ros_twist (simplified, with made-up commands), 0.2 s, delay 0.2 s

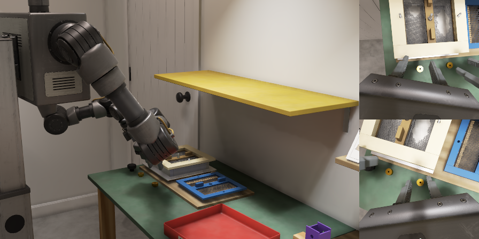R 458 -43 850, 43 19 -88, 41 -91 0, 38. L 497 98 872, 43 -19 -88, -39 -92 0, 54. Base. Camera -462 -1445 1456, 58 78 -24, 80 -60 0

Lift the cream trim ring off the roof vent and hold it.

right_twist: {linear: {x: 0.103, y: -0.003, z: 0.056}, angular: {x: 0.00, y: 0.02, z: -0.61}}
right_gripper: {position: 0.038}
left_twist: {linear: {x: 0.202, y: 0.047, z: 0.001}, angular: {x: -0.03, y: 0.04, z: 0.44}}
left_gripper: {position: 0.054}
cmd_vel: {linear: {x: 0.000, y: 0.000}, angular: {z: 0.00}}
